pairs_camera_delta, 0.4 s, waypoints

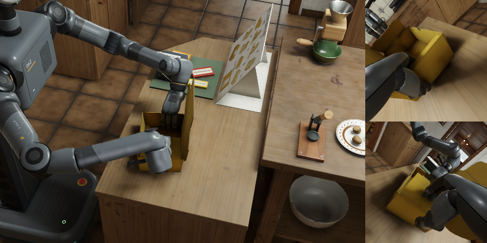R -86 118 1654, 0 48 88, 3 -88 48, 49, tips 17 14 124, 26 78 124, 6 80 125, -16 80 121. L -53 -1 1893, 0 72 70, 30 -66 69, 8, tips 17 -45 121, 26 -73 127, 6 -66 128, -14 -65 122. Base. Camera 2179, 4 -70 -72

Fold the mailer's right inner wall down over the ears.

R: position x=+6 y=-10 z=+31 rotation rx=-4.3 ry=-1.0 rz=-1.4 grip=+1 thumb thumb_x=+0 thumb_y=+0 thumb_z=+0 index index_x=+0 index_y=+3 index_z=+0 middle middle_x=+0 middle_y=+0 middle_z=+0 ring ring_x=+0 ring_y=+0 ring_z=+0 | L: position x=+0 y=+2 z=+1 rotation rx=+0.2 ry=-0.1 rz=+0.0 grip=-3 thumb thumb_x=+0 thumb_y=-2 thumb_z=-1 index index_x=+0 index_y=+1 index_z=+0 middle middle_x=+0 middle_y=+1 middle_z=+0 ring ring_x=+0 ring_y=+0 ring_z=+0 | base forward=+0 left=+0 turn_left=+0.0
